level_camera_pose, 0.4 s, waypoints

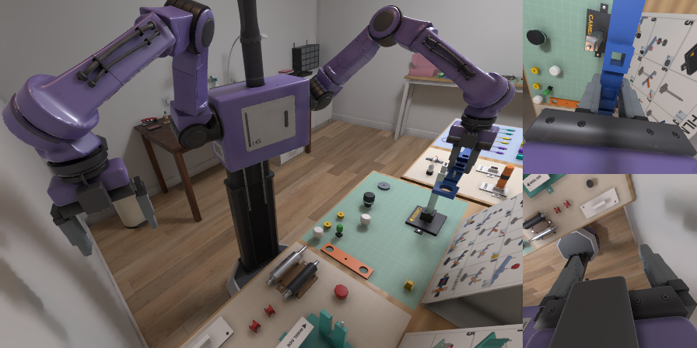R -271 285 303, 0 100 0, -87 0 -50, 94. L 536 411 611, 1 100 0, 70 -1 -71, 29. Base. Camera 682, -5 53 85, 100 10 0
R432571326500600500413500450094 L634603403501600500570499429029 B500500500

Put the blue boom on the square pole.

L628604408500600500571500430000
